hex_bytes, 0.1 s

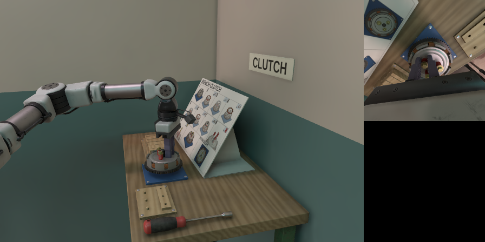R -49 391 849, 1 100 0, -31 0 -95, 17. Base. Camera 464, -1 31 95, 100 2 0

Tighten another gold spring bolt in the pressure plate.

8007FF7A080380083DFFE800800800
